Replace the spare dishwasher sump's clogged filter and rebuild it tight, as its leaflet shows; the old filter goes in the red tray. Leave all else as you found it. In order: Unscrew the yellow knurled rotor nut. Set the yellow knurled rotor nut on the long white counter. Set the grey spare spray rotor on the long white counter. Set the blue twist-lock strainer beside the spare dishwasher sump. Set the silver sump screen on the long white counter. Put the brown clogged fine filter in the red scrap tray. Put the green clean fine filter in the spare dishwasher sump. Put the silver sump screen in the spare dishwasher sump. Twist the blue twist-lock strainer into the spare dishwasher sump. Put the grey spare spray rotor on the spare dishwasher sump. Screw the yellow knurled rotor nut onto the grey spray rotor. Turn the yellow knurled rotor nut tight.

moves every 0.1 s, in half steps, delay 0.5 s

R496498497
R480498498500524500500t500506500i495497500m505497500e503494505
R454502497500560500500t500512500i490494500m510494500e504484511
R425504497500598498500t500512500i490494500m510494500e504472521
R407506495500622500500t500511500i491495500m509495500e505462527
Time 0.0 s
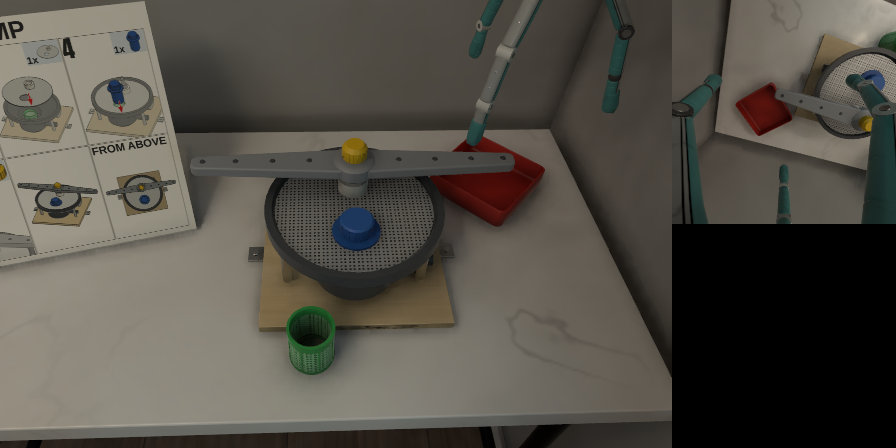C549 R550581371500600500402500519175t500404700i583548700m417548700e582541292

R399508496500634500500t500511500i490495500m510495500e505454534
R399508494500638500500t500511500i490495500m509495500e505446538
R399510494500640500500t500511500i491495500m509495500e501438543
R399508494502640502500t500511500i491494500m509494500e491442543
R399508494502642502500t500511500i491494500m509494500e472466537
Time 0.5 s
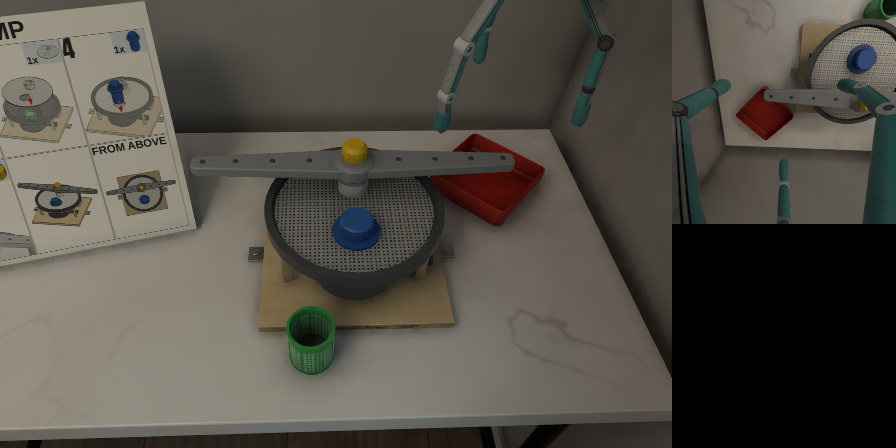C549 R543582371500600500414500551154t500417700i572542700m428542700e582539293

R397508493502640502500t500511500i490494500m510494500e449494528
R405508495500630502500t500511500i490495500m510495500e446500526
R415506495500612500500t500511500i490494500m510495500e447506520
R442504496500582500500t500512500i490494500m510494500e461506512
R466502495t500512500i490494500m510494500
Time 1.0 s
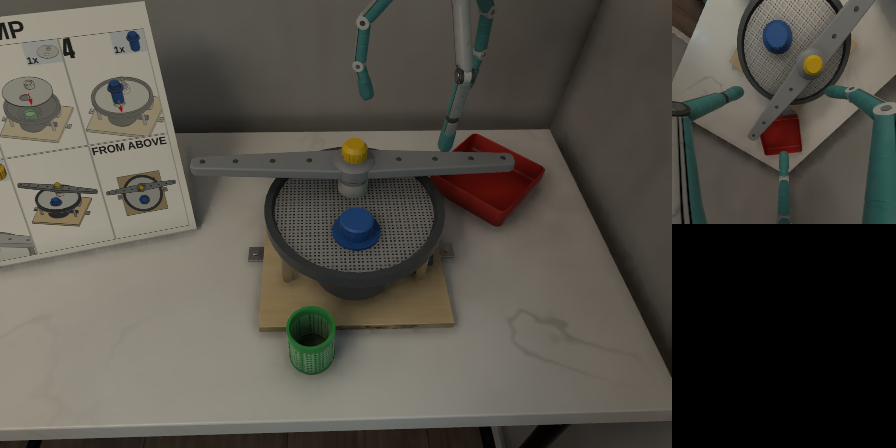C549 R520584370501600500503500600115t500437700i556532700m444532700e581527303

R486498497502520500500t500512500i490494500m510494500
Rt500512500i489494500m511494500
Rt500511500i489494500m511494500
Rt500506500i495497500m509495500
Rt500504500i495497500
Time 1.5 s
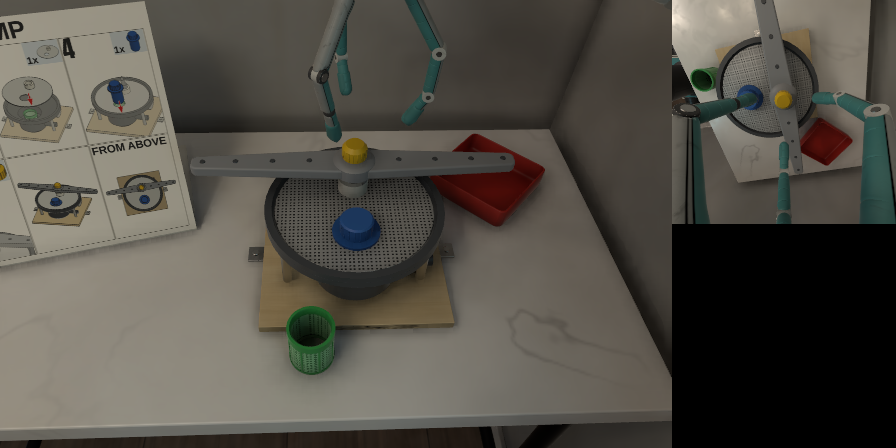C549 R506586369501600499567500574082t500454700i541524700m458524700e571528307

Rt500507498i492496498m507496498
R500498498t500501500i497498500m501499500
R502498498 B500502501
R507498497 B500503501
R509498496500502500500t500499500 B500504502
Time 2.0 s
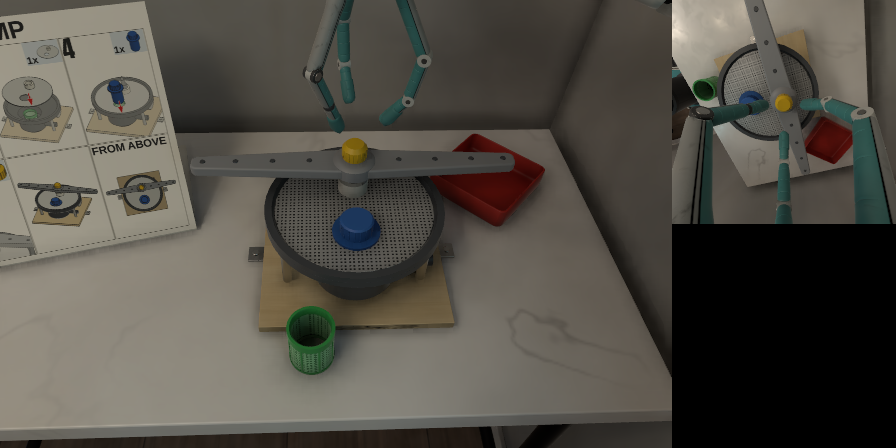C549 R505586369500600500570500571047t500471700i527516700m475515700e570528307

R513498495 B500505503
R517498495 B499506503
R522498494 B499507503
R526498493500502500500 B500508504
R532498495 B500509505
